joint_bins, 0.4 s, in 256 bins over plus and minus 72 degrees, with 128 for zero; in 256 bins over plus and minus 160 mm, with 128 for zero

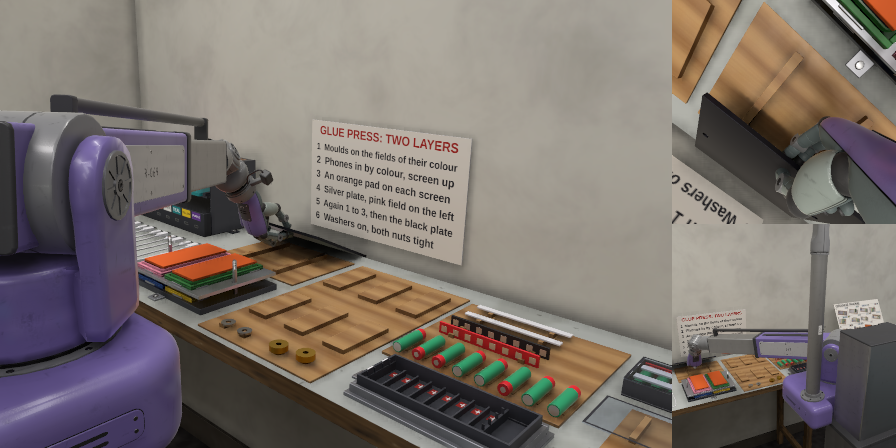R joints -40 82 237 -30 -53 -128, 767 440 878, 97 0 -23, -23 0 -97, 2, tips 18 55 115, 23 72 123, 6 72 122, -8 28 68, -16 30 60. Torso joints 633. Base. Camera -128 -519 1237, 71 65 -27, 68 -73 2

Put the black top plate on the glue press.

124 122 109 89 143 160 0 129 129 126 128 128 128 128 128 128 128 128 127 127 129 127 128 128 128 128
